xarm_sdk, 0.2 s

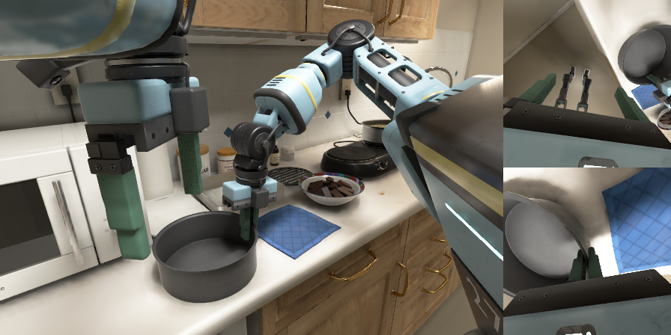R 419 -320 46, 7 8 -99, -70 -70 -11, 7. L 431 -30 260, 0 0 -100, 0 -100 0, 110. Camera 302 191 382, 19 -93 -33, -98 -18 -4
right.set_servo_cartesian([418.8, -319.5, 46.3, -173.7, 0.2, -44.9])
right.set_gripper_position(53)
left.set_servo_cartesian([431.1, -29.8, 260.4, 180.0, 0.0, 0.0])
left.set_gripper_position(850)

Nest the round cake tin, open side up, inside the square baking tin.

right.set_servo_cartesian([418.4, -320.5, 58.3, -173.9, 0.3, -44.9])
right.set_gripper_position(2)
